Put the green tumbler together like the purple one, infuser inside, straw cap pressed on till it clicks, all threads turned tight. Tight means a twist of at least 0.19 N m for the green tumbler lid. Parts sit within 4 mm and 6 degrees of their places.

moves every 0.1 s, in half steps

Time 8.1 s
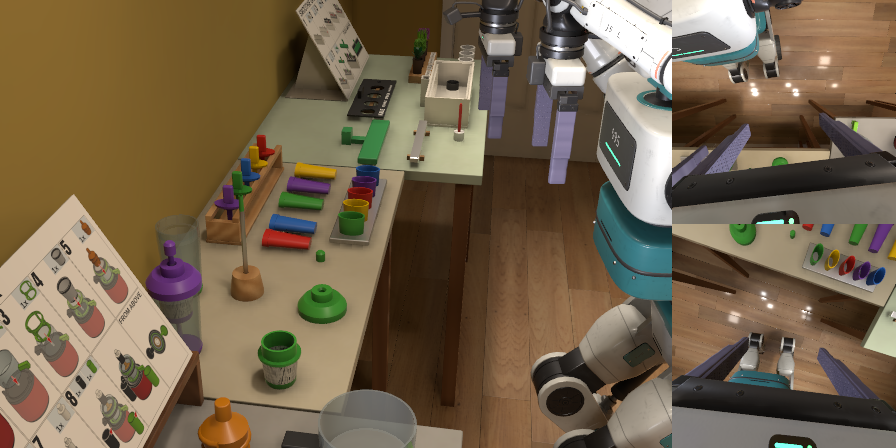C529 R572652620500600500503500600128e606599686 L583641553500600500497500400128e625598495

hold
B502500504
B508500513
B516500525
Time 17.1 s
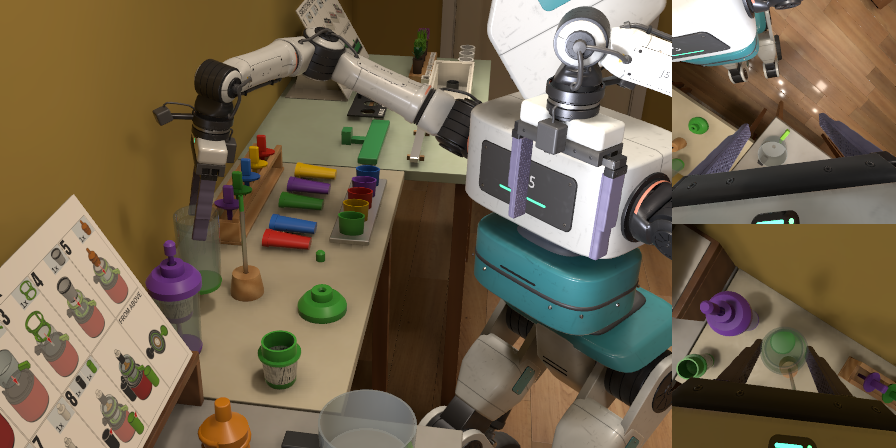C529 R440682575479598496479499598080e493624642 L573641496500600500559500419128e641598476

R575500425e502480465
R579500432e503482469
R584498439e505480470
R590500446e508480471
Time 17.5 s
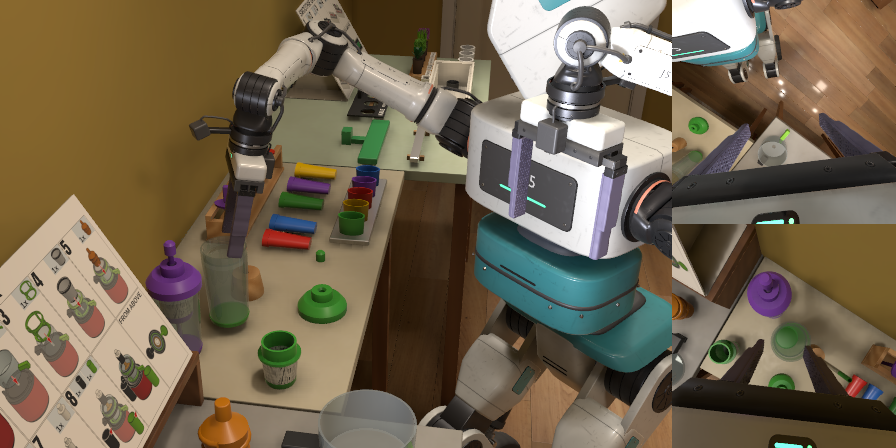C529 R458681560479598496479499598073e494619635 L573641496500600500559500419128e641598476

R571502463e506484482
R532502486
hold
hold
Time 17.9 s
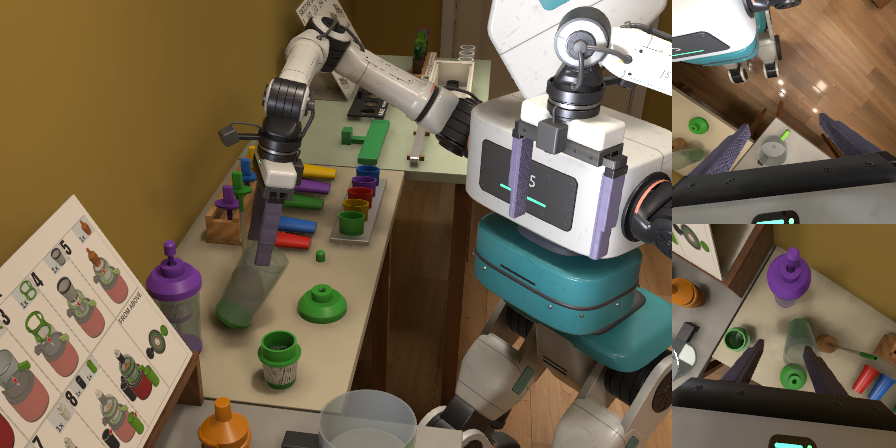C529 R467682555479598496479500598073e494617632 L573641496500600500559500419128e641598476

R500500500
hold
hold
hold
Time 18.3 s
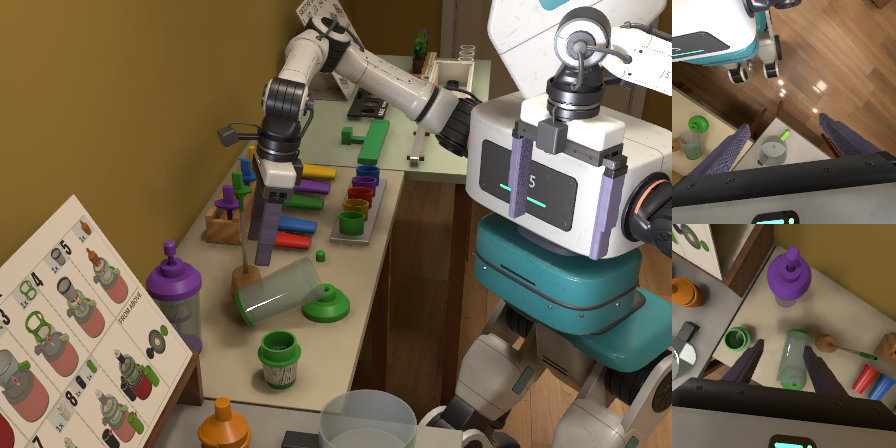C529 R467682555480598496479500598073e494617632 L573641496500600500559500419128e641598476

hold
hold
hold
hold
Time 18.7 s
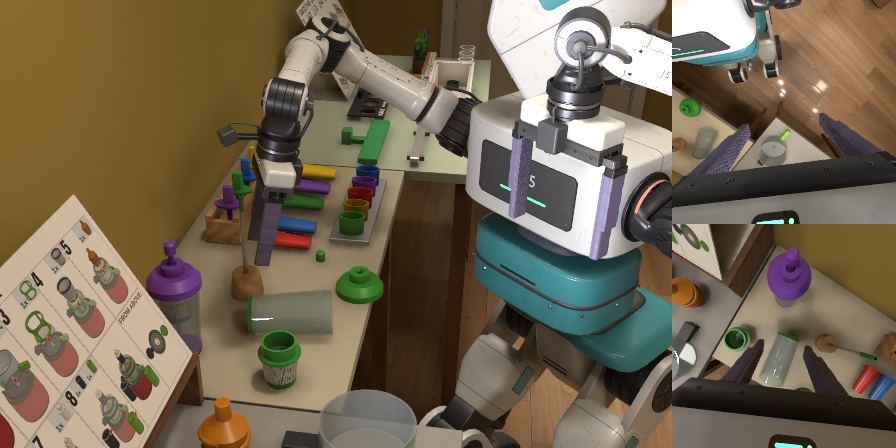C529 R467682555480598496479500598073e494617632 L573641496500600500559500419128e641598476

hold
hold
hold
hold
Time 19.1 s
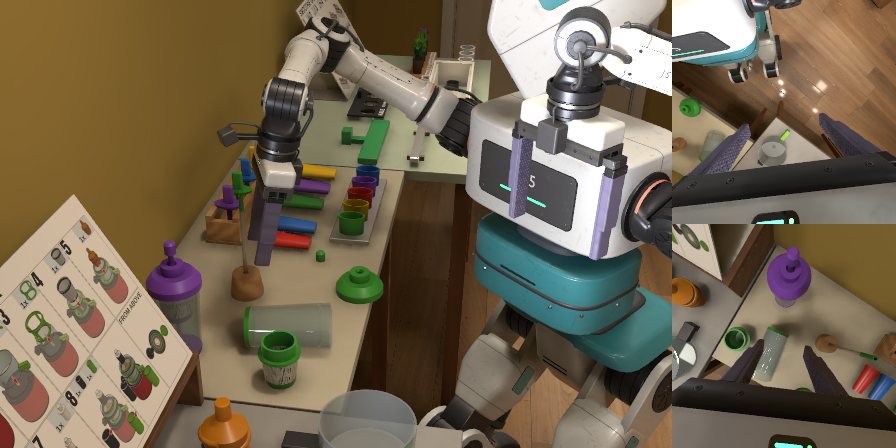C529 R467682555480598496479500598073e494617632 L573641496500600500559500419128e641598476

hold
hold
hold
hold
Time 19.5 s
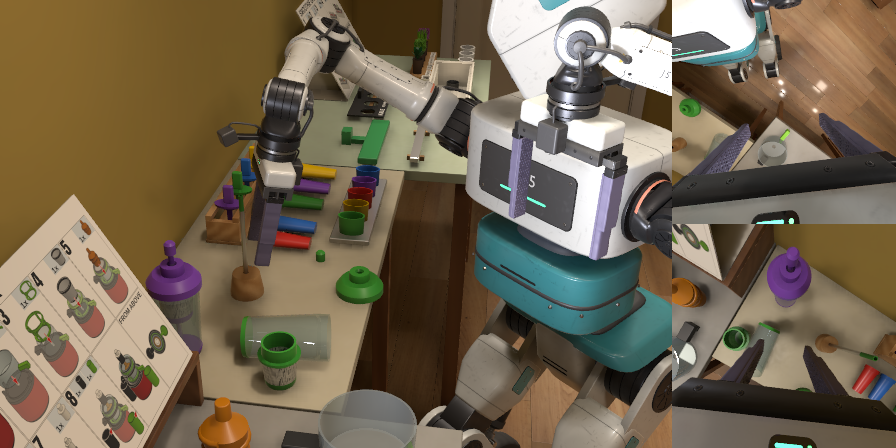C529 R467682555480598496479500598073e494617632 L573641496500600500559500419128e641598476

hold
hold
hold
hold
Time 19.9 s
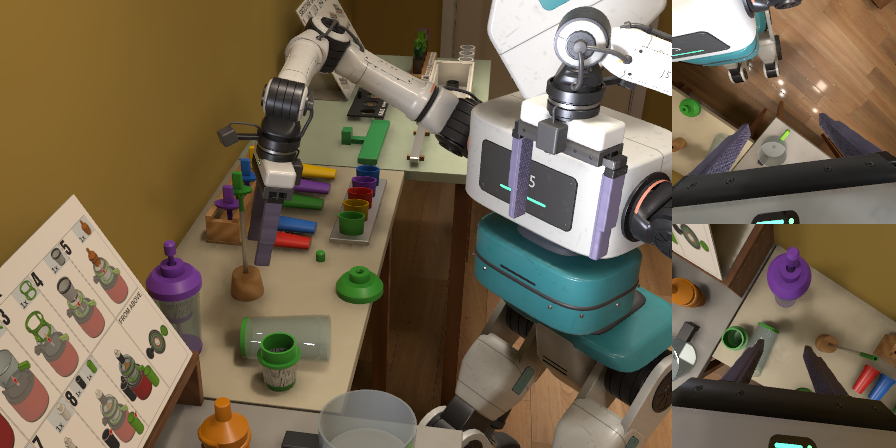C529 R467682555480598496479500598073e494617632 L573641496500600500559500419128e641598476

R513506493499500502527
R529512485497502507500
R549520474496508519500
R566528464496514534500
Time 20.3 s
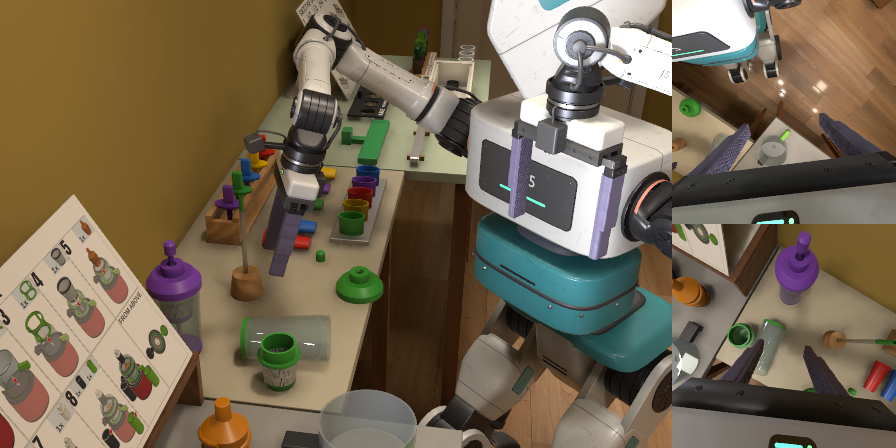C529 R475685551469595495483500599085e495615630 L573641496500600500559500419128e641598476

R573530460494516543500
R575532462494518546500
R575534462495520548500e560456361
R572538465497520548500
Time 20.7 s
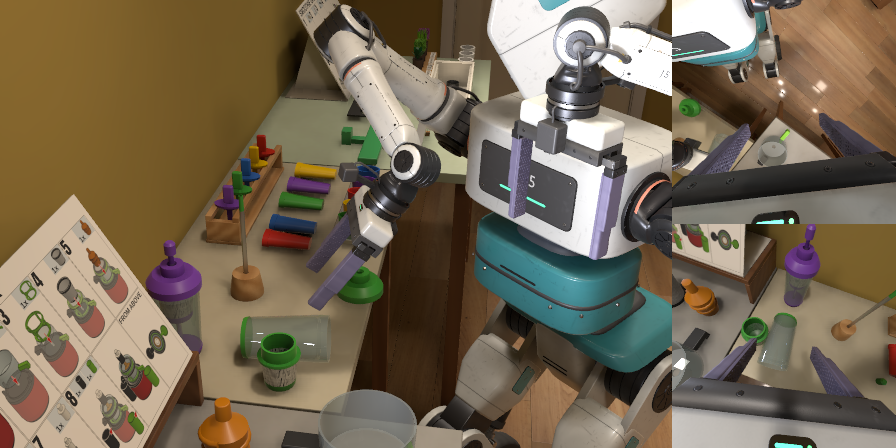C529 R492693543436577499497499600100e504606608 L573641496500600500559500419128e641598476

R557552472499520548500
R541564480500518545500
R522556491501512531500
R510540498499504513500
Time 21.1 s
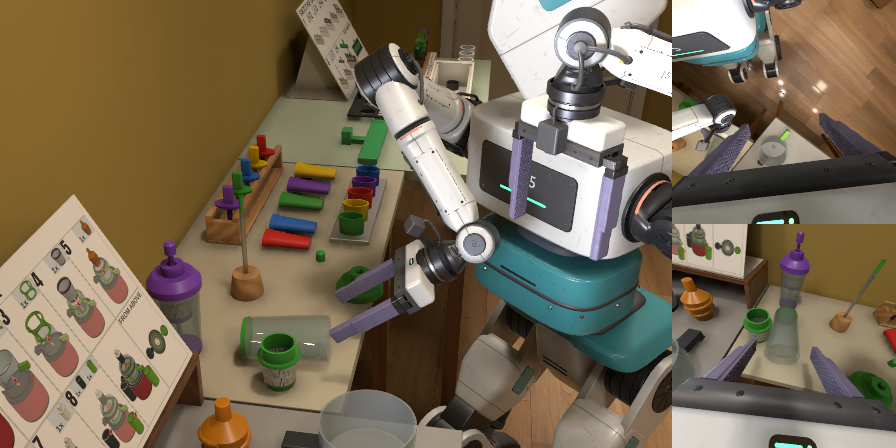C529 R499705539417556507509499600100e520612575 L573641496500600500559500419128e641598476

R502522500
hold
hold
hold
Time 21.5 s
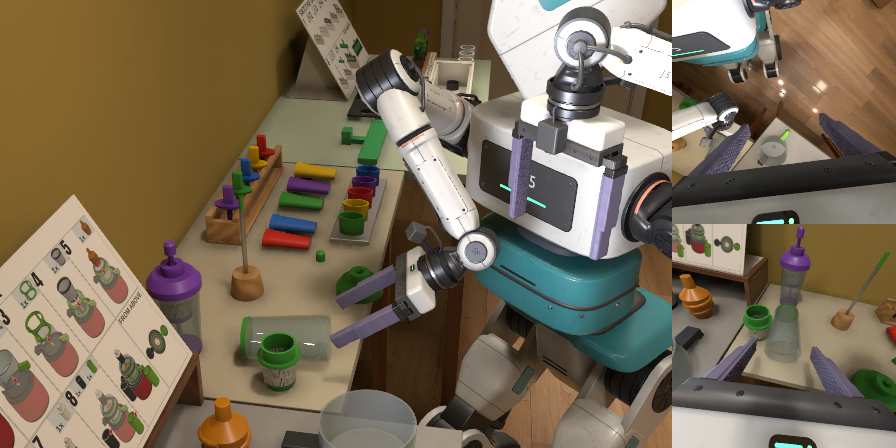C529 R500706539417556507508500600100e521614573 L573641496500600500559500419128e641598476

R492510502
R484522502e479522499
R474532502e466534502
R466536504e468534503
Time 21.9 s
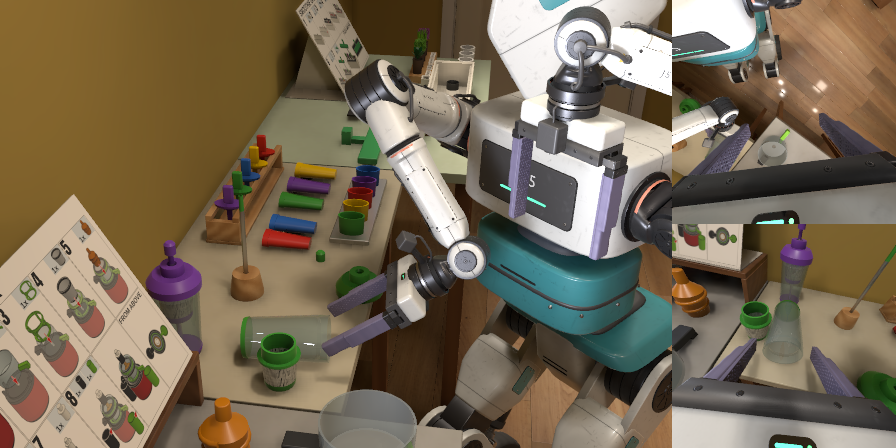C529 R496711539417556507508500600100e517618573 L573641496500600500559500419128e641598476

R470530503e480522503
R478518501500500500472
R488510501
hold
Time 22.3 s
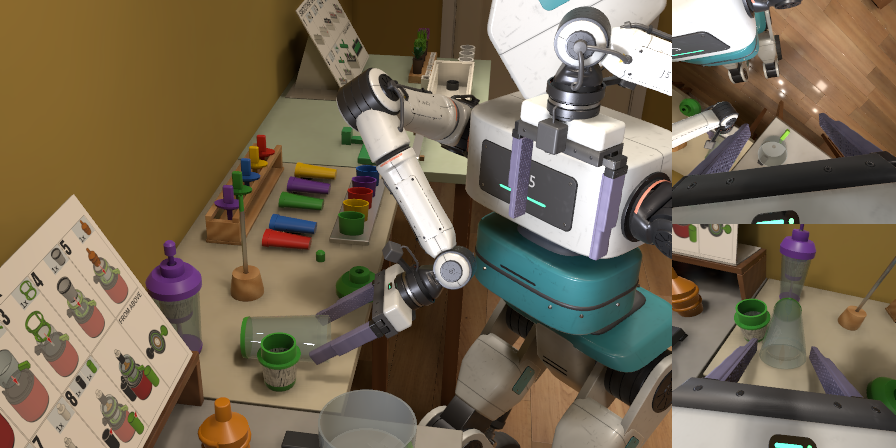C529 R491716540417556507508500600086e514622573 L573641496500600500559500419128e641598476

R498500500
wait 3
R500500500500500500504
hold
hold
R502488508499500496500
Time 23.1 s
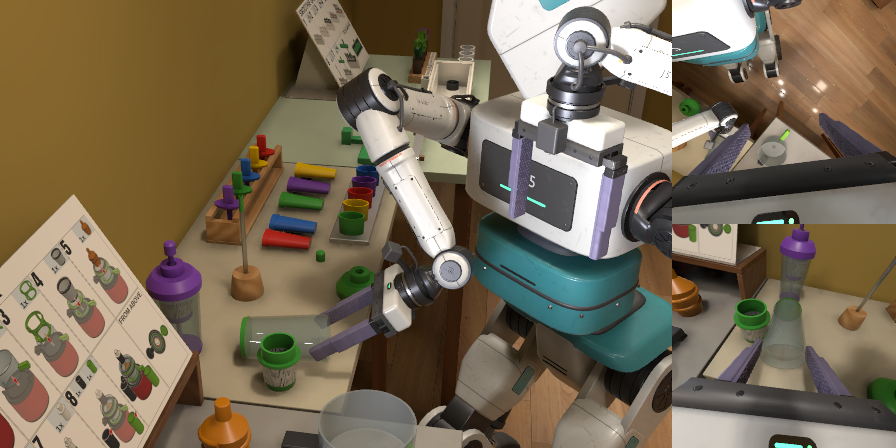C529 R491715540417556507508500600079e514622573 L573641496500600500559500419128e641598476

R504476516499500488500
R503458514498502474500
R504444509497502460500
R504442509497502453500
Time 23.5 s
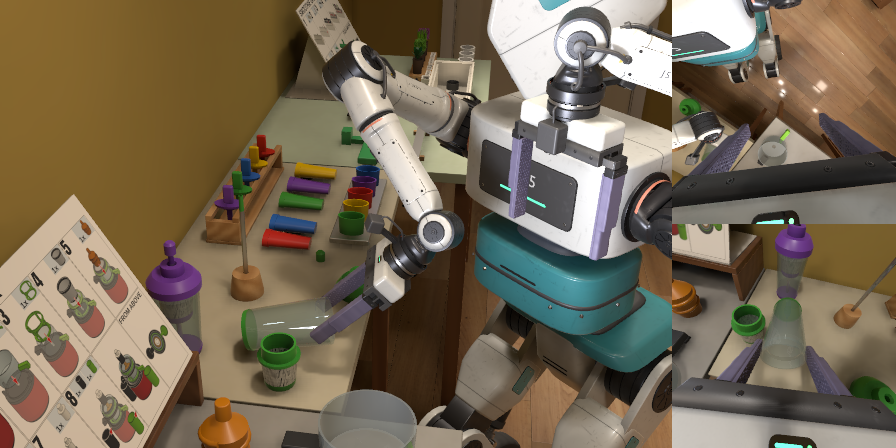C529 R492707543431572506509500600079e506613589 L573641496500600500559500419128e641598476

R501450512495504452500
R498458517495504452500
R497460521495504452500
R498464525495504452500
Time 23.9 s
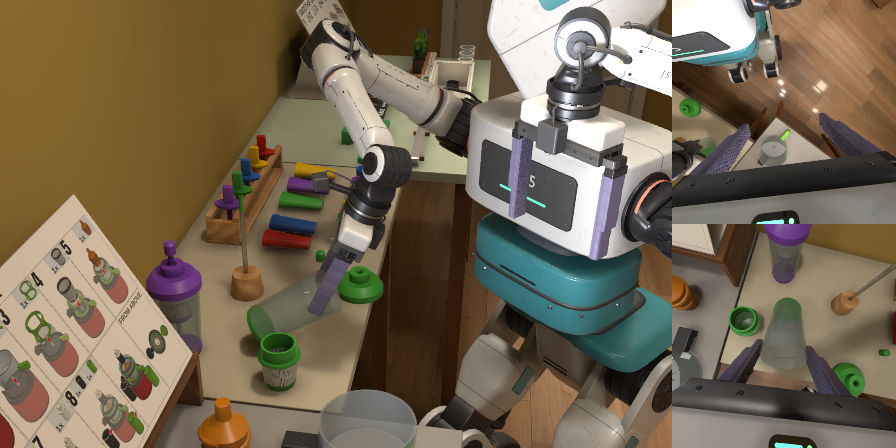C529 R492697546464593504512500599079e497613613 L573641496500600500559500419128e641598476

R497470530493504454500
R495476530493504454500
R497482530495504452500
R500486527494504450500
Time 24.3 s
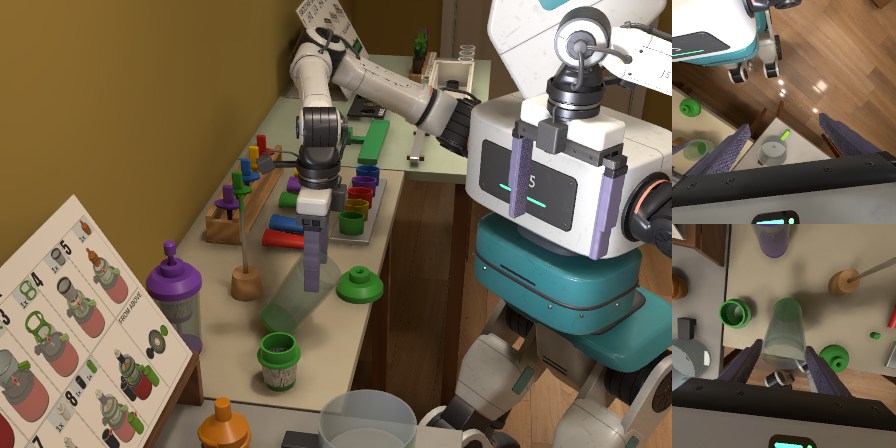C529 R491691553501600500515500599079e492621628 L573641496500600500559500419128e641598476

R502490524493504452500
R504496518491502453500e487536522
R507502511491502453500
R507504504494502458500
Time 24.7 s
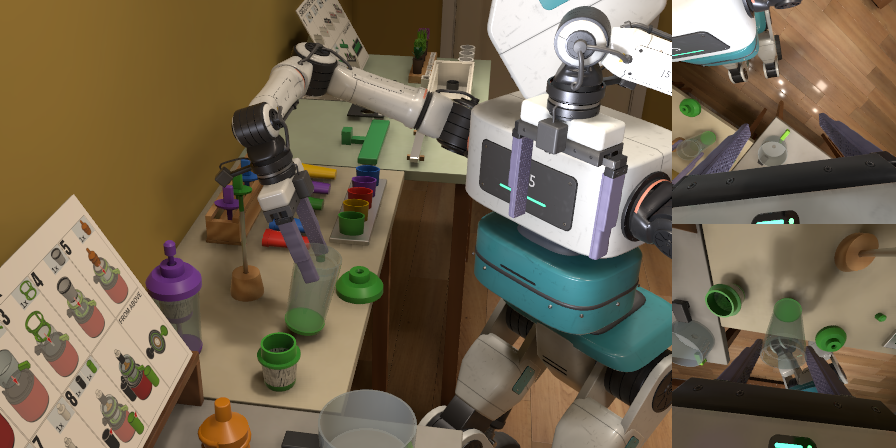C529 R492690557538592493517501599079e488630633 L573641496500600500559500419128e641598476

R508506500497500468500
R506504499496500482500
hold
hold
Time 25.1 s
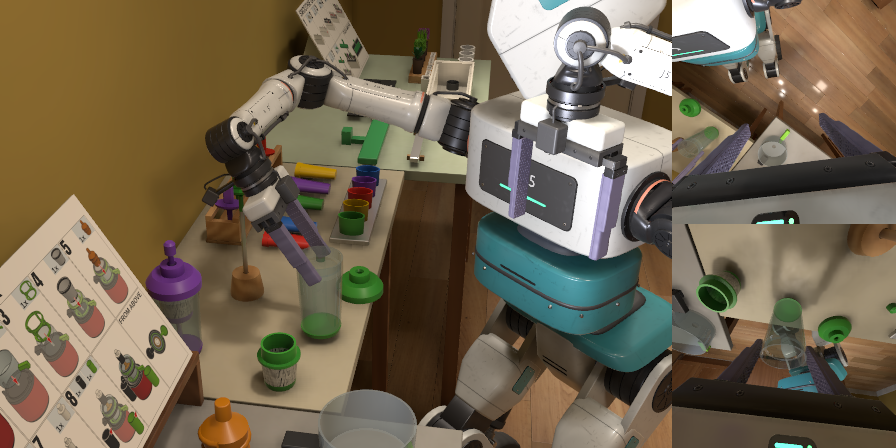C529 R493691557553584490517501598079e487635633 L573641496500600500559500419128e641598476

hold
R500506500
R500512500502500500500
R500514500
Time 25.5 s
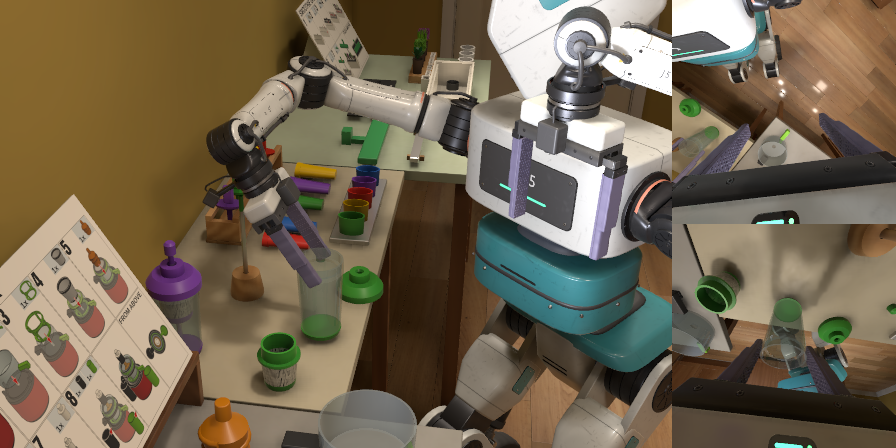C529 R493692557552585490517500598079e487635632 L573641496500600500559500419128e641598476

R500514500500500500519
hold
R500502500
hold
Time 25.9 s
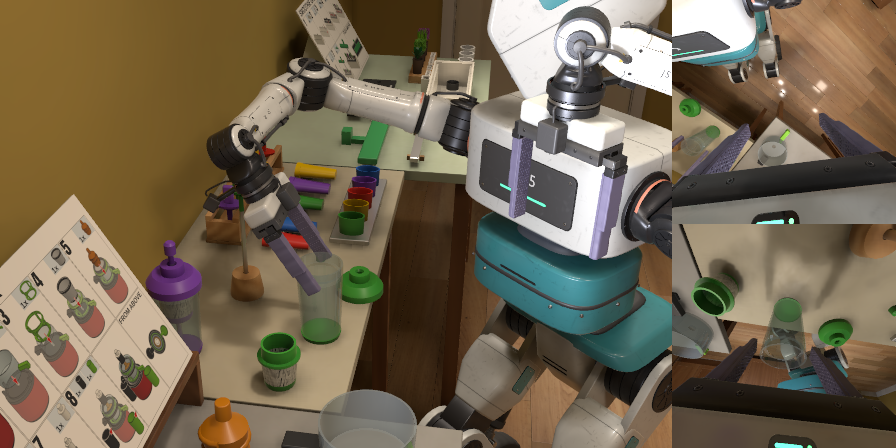C529 R493694557552585491517500598098e486636633 L573641496500600500559500419128e641598476

hold
hold
R500486500 L489510507500498500490e486504493
R500470500500498500480 L477524516501494498500e467506489
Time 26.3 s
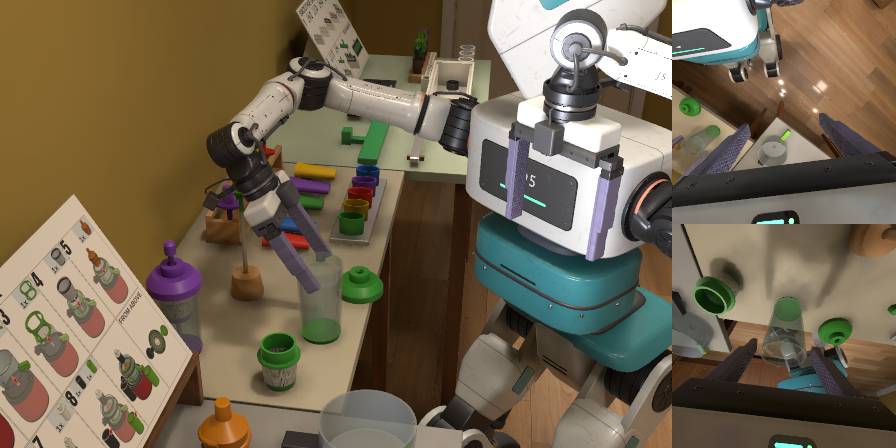C529 R493693557552585491517500598098e487636632 L572642497500600500559500420128e640598475

R497448495501496504500 L460540530509482488500
R492434483502490510500 L445554544516468482500
R479452456503476520500e511460425 L440560549524456478500e415508497
R467480428501464529500e518464391 L440558551531448476500e416526485
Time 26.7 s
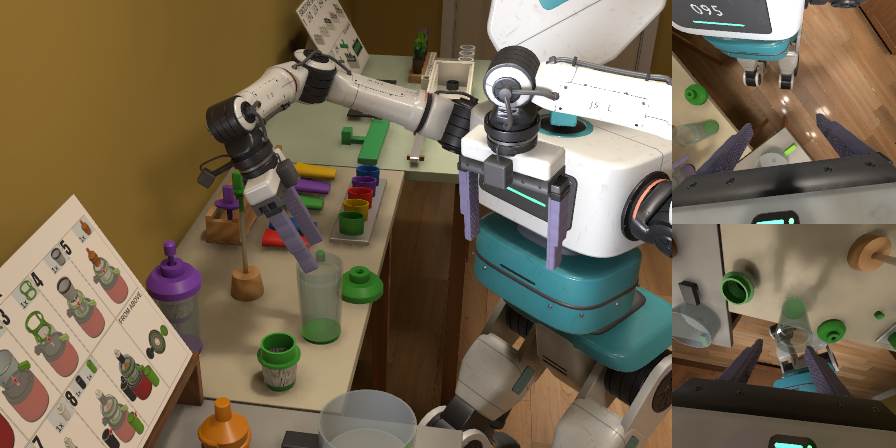C529 R490681550543590498504500600078e488629624 L560654507513598516579500439118e625598475

R460498415500460533500 L436558552538444477500e426544474
R459506413498460533500 L433556555539444481500e437564459
R460518415494458536500 L431554557540444487500e453582447
R461532421490456537500 L428554554543444490500e472594443
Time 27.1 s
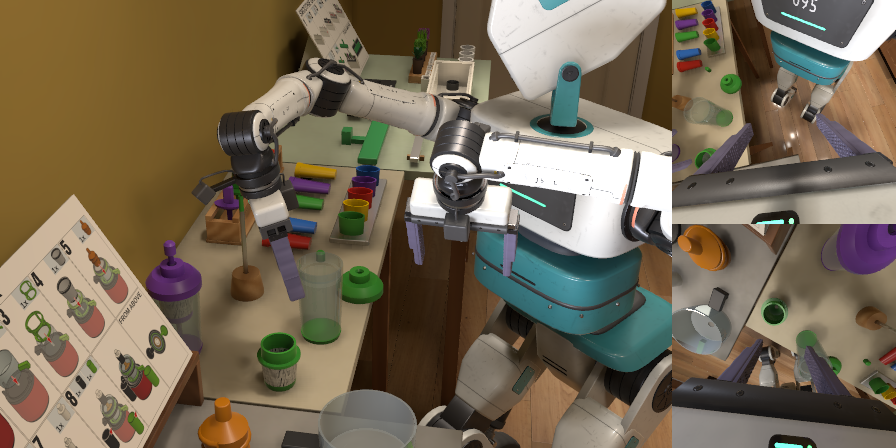C529 R481684531518598505472500596078e494626599 L545667519512586550597499477118e610611467

R467552440487458534500 L426554552544444496500e487602445
R476566460486466530500 L424552553543442500500e502608448
R487558480492480518500 L422550551544442504500e513614452
R494538493496492507500 L421548547543444508500e520614461
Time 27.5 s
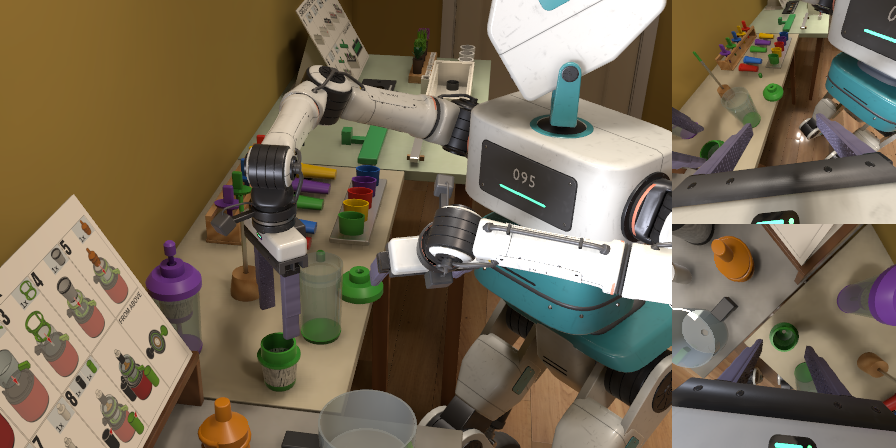C529 R477695524500600501453499588078e495628596 L530677530490568573599499514118e608634456

R498520499 L418550544542442513500e524602472
L417548542539444518500e521586483
L421546539533450519500e506572492
L426548534527458518500e486558503
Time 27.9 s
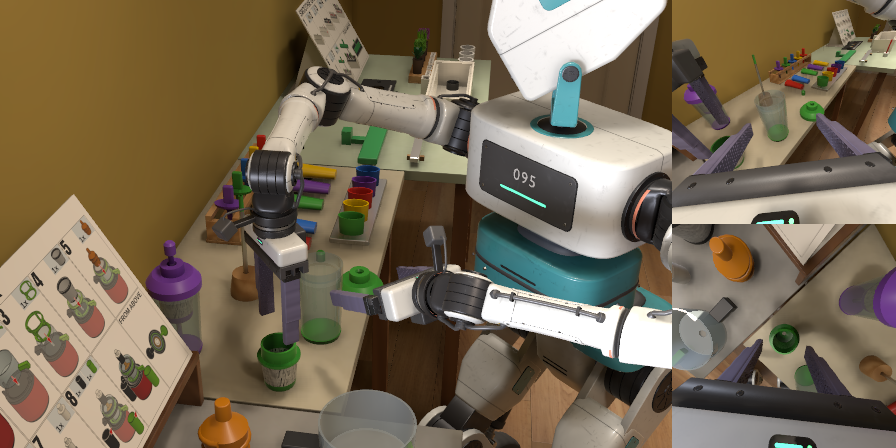C529 R477697523500600500452500588078e494629597 L510690540450540577583499555118e610654453

L445538527515474513500e477538507
L465526516e474526510
L483512508500496502500e487512505
L494502501e498500500
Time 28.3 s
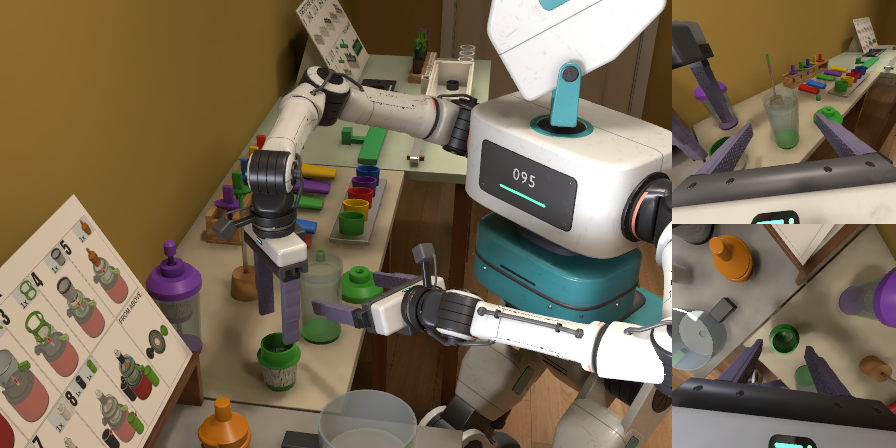C529 R477697524500600500452500588078e494629597 L504695544442534574579500562118e606660454

Le500498500
hold
L499502502500500500486
R500504500 L492504510
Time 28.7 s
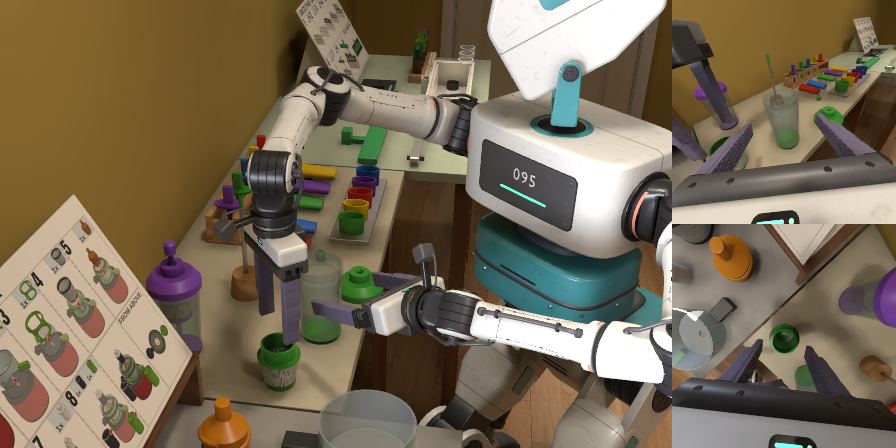C529 R477697524500600500452500588078e494629597 L504695544442534574579500562118e606660454

R500508500 L484510520
R500514500 L473518533
R500520500 L463522544
R498524500 L460524548
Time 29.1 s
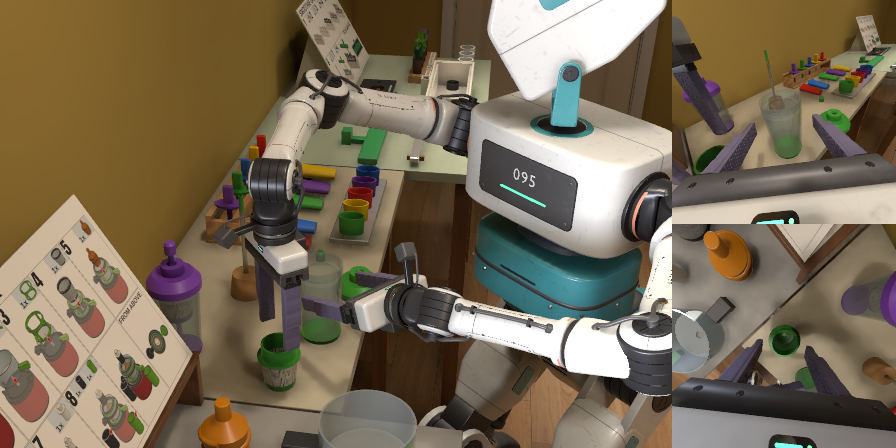C529 R477701523500600500452500588078e493630597 L497699552442534574579500562104e597661458

R498524500 L459522544
R498522500 L470516532
R498522499500500500474 L484510520500500500500
R500516498 L490506511
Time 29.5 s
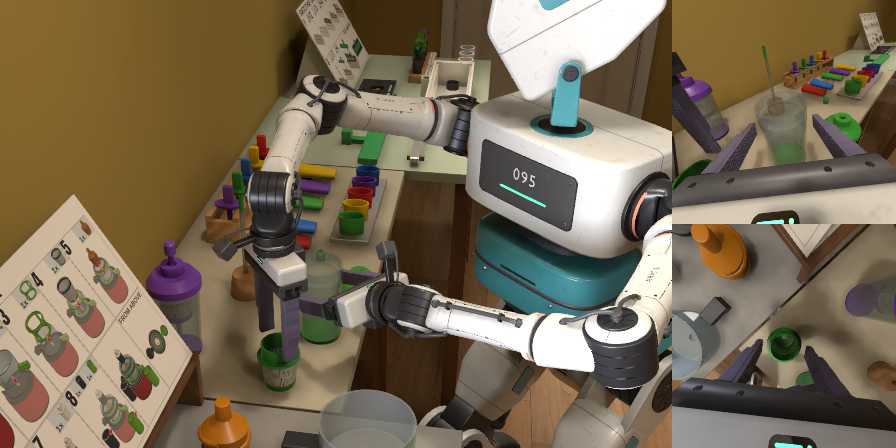C529 R476706523500600500452500588078e493633597 L491702559442534574579500561104e588663464

R500510500 L494504508500500500466
L497502503
hold
hold
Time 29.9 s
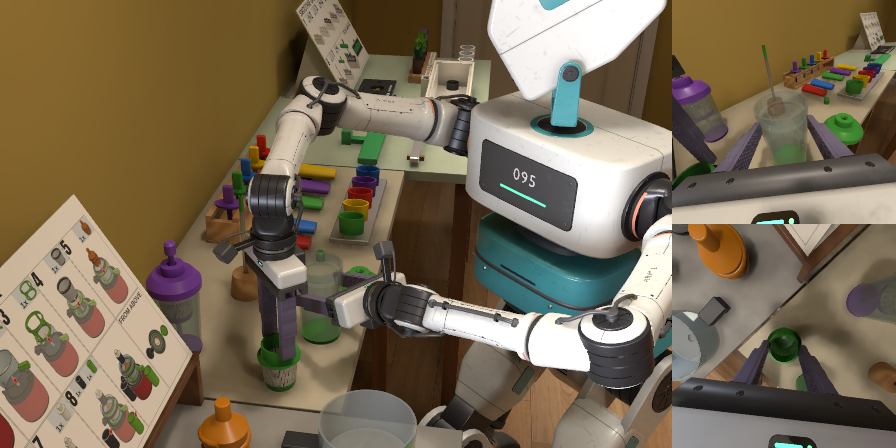C529 R476707523500600500452500588055e492633597 L490703559442534574579500562078e587663464

hold
hold
L500500500
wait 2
R500484500
R500464500
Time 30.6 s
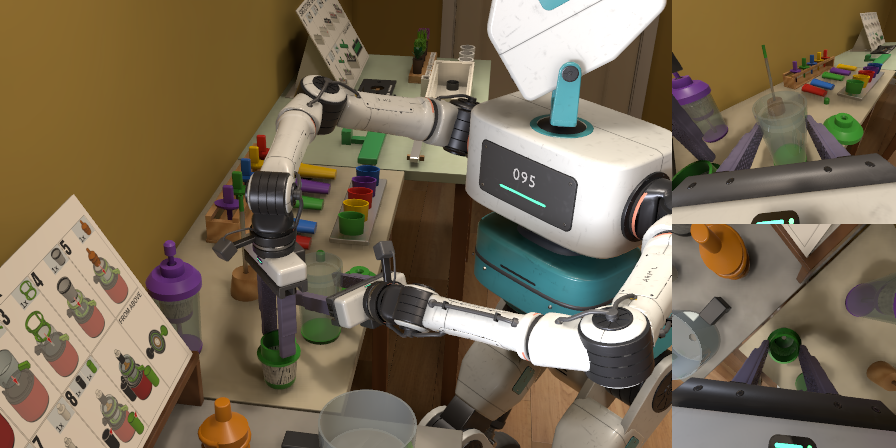C529 R476704523500600500452500588055e492633597 L490703559442534574579500562078e587663464

R500434500500498500500
R500410498500494500500
R501398498500492500500
R502396501502492500500
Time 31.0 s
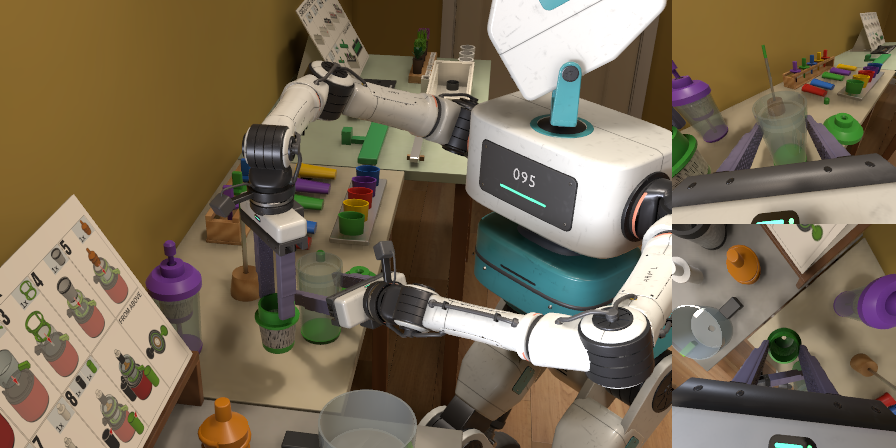C529 R476684523500600500449500586055e495626596 L490703559442534574579500562078e587663464

R505398511500490500500e524456496
R512404524500488500500e520454514
R524420550500488500500
R535442570500488500500
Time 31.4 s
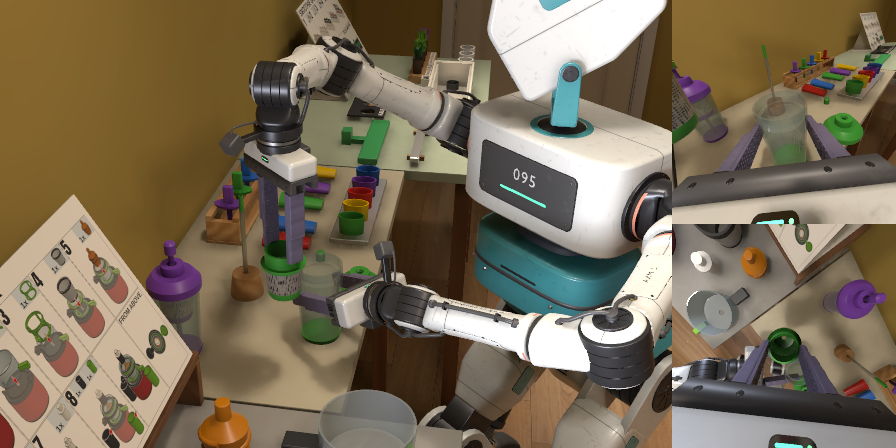C529 R480665531499600500441500581055e499616600 L490703559442534574579500562078e587663464

R540468585500488500500
R546488592501488498500
R546502592501490498500e490496597
R542512585501492498500e496502587
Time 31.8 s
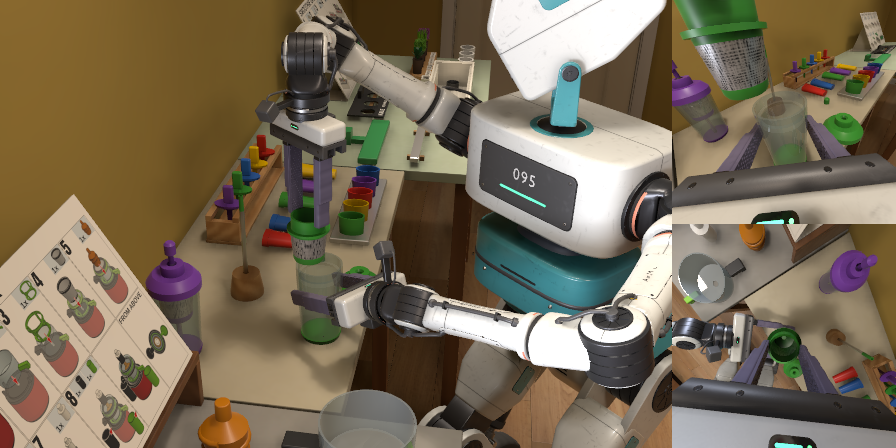C529 R490662551499600499434500575055e496613622 L490703559442535574579500562078e587663464

R527522555
R512530524
R506522507
hold
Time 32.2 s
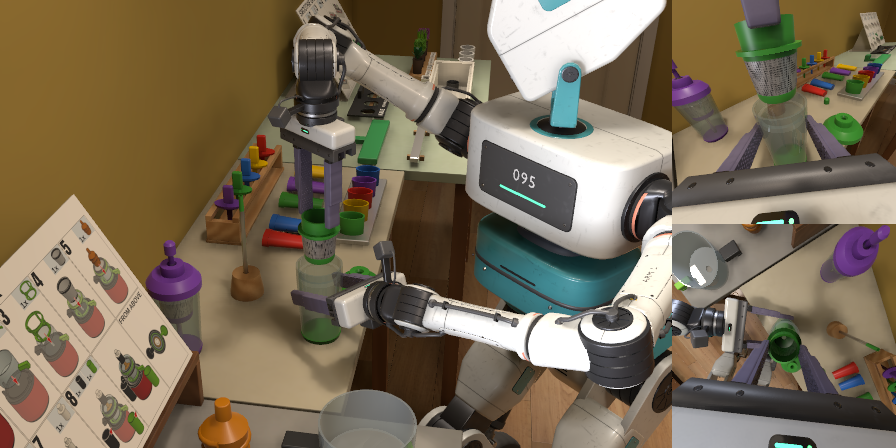C529 R493667556500600500434500575055e495615630 L490703559442534574579500562078e587663464

hold
hold
R498518499
R500536498
R500558500
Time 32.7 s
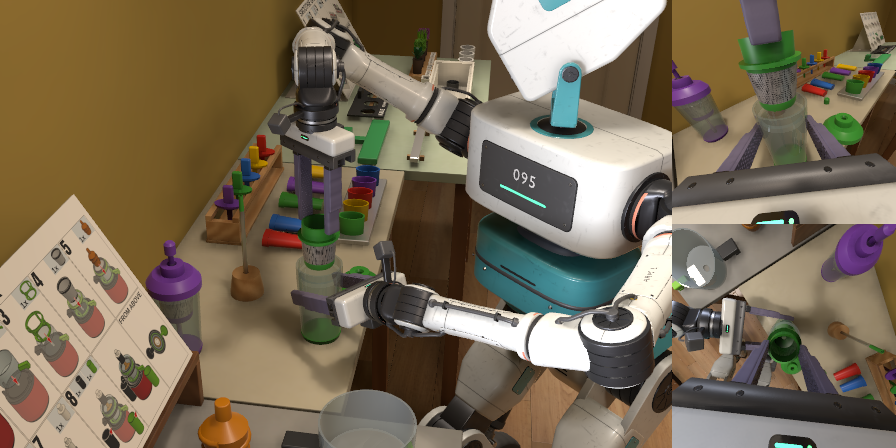C529 R493671556500600500434500575055e494617630 L490703559442535574579500562078e587663464

R500572500
R500566500e489520507
R500550500
R500534500
